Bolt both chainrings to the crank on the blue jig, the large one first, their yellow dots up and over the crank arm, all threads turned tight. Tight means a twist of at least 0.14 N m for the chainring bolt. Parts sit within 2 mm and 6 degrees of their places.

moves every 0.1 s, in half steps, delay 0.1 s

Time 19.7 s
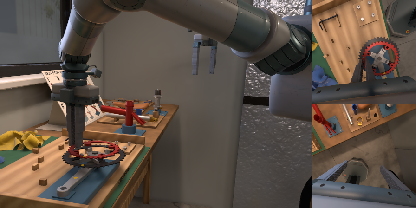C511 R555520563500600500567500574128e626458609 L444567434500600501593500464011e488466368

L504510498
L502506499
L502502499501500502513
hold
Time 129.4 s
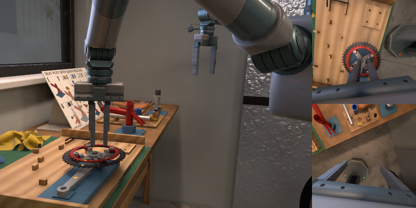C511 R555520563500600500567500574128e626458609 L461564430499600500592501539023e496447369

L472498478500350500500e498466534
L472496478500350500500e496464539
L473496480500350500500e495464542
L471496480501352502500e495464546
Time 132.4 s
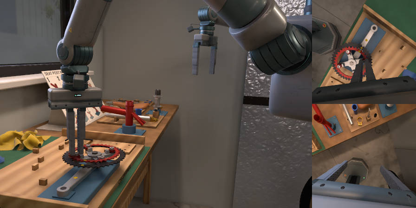C511 R555520563500600500567500574128e626458609 L449567421500600500413500451010e493430398

L504500500500626500500
L504500500500640500500e500544423
L504500500500646500500
L503500501501646502500e500552425
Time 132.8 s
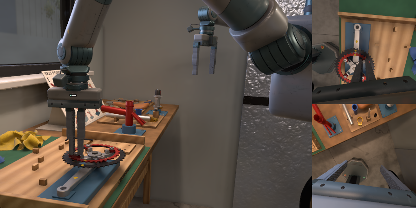C511 R555520562500600500567500574128e626458609 L449567421500600500401500517010e494436386

L503500501500646500500
L503500501502646499500e500558434
L503500501502646499500
L503500501500646500500
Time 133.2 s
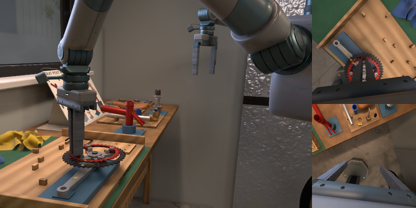C511 R555520562500600500567500574128e626458609 L449567421500600500446500584010e494444375

L503500501501646502500e501554451
L503500501501646502500
L503500501501646502500
L503500501500648500500e500548467
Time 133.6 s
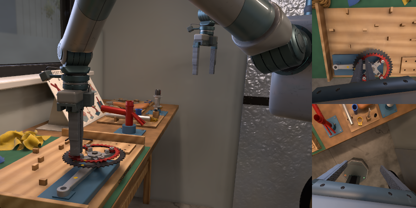C511 R555520562500600500567500574128e626458609 L449567421500600500526500597010e495453367

L503500501500648500500
L503500501500648500500
L503500501500646500500e499540478
L503500501500646500500
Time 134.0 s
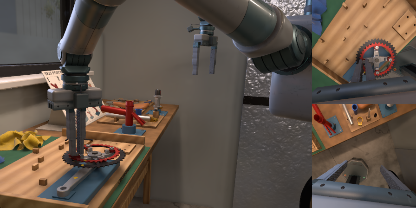C511 R555520562500600500567500574128e626458609 L449567421500600500589500545010e495460362

L503500501501646502500
L503500501501646502500e500536485
L503500501501646502500
L503500501501646502500
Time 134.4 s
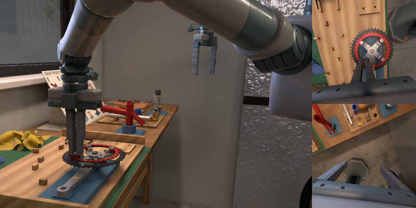C511 R555520563500600500567500574128e626458609 L449567421500600500593500464010e495465359

L503498501501646502500
L503498501501648502500e500524491
L503498501501648502500
L503498501501638502510
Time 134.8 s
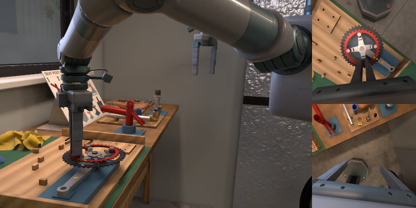C511 R555520562500600500567500574128e626458609 L449567421500600500536500407010e496469357

L504498500501598502500
L504498500500554500500
hold
L504498498500498500500
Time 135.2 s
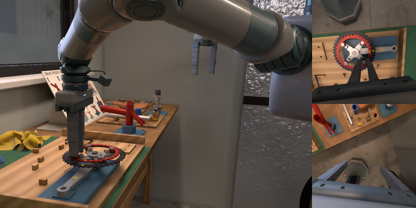C511 R555520563500600500567500574128e626458609 L449568421500600500482500402020e496472356

L502498499500456500500
L502498499500412500500
L504496498500380500500e495478513
L504496500500366500500
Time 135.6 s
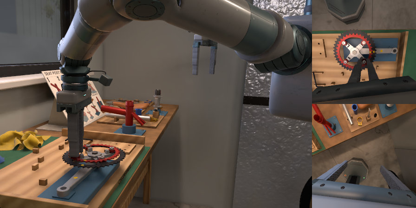C511 R555520563500600500567500574128e626458609 L449568421500600500511500401020e496470357

L504496500500362500500
L504498498500362500500e496474515
L502498499500362500500
L502496499500362500500
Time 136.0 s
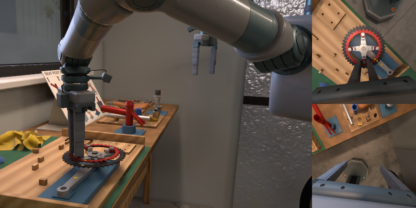C511 R555520563500600500567500574128e626458609 L449568421500600500584500446020e496466358

L504496498500360500500e496468520
L504496498500360500500
L504496500500360500500
L504498500500362500500e494468525
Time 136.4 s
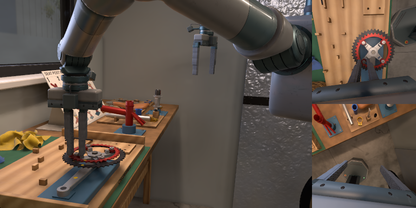C511 R555520563500600500567500574128e626458609 L449568421500600500599500513020e495461361

L503498501502362499500
L502498499502362499500e494464529
L502496499500362500500
L502496499500362500500
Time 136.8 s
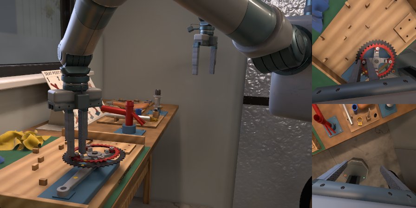C511 R555520563500600500567500574128e626458609 L449568421500600501560500580020e495455365

L504496500500362500500e493460538
L504498500502360499500
L502496499500360500500e493454547
L502496499500360500500
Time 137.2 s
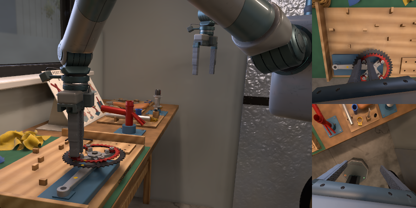C511 R555520563500600500567500574128e626458609 L449568421500600500484500599020e494448371

L502496499500362500500e494452558
L503496501502370499500
L504498500500406500500
hold
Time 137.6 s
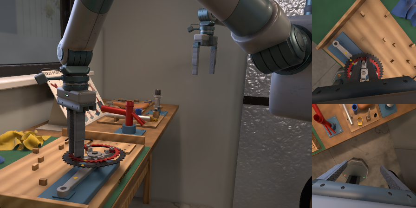C511 R555520563500600500567500574128e626458609 L449568421500600500419500559020e494440380

L504498498500482500500
L502498499500496500480
L502496499
hold
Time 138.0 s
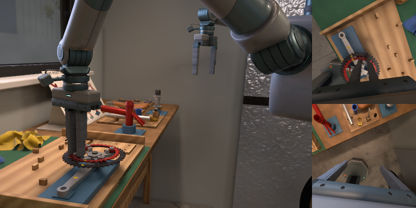C511 R555520562500600500567500574128e626458609 L449568421500600500412500547011e494440381

L503496501501500502500
hold
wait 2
L503496501500546500500
L503496501500590500500e498534463
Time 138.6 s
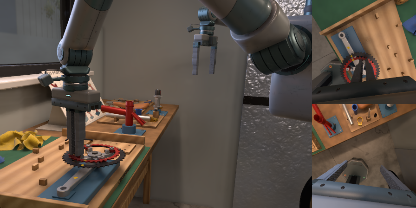C511 R555520563500600500567500574128e626458609 L449568421500600500412500548010e494440380

L503496501500626500500
L502496499500636500500e500550452
L503496501501640502500
L503496501501640502500e502550457
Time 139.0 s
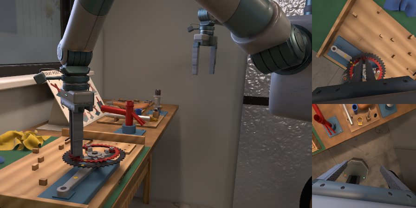C511 R555520562500600500567500574128e626458609 L449568421500600500462500593010e494447371

L503496501501640502500
L503496501500640500500
L503496501500640500500e498544472
L503496501500640500500
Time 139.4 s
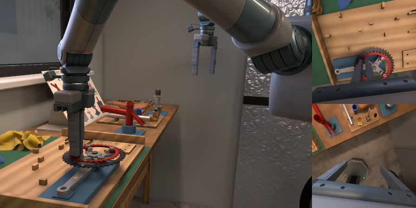C511 R555520562500600500567500574128e626458609 L449568421500600500541500591010e495455365

L503496501501640502500
L503496501501640502500e500536480
L503496501501642502500
L503496501501642502500
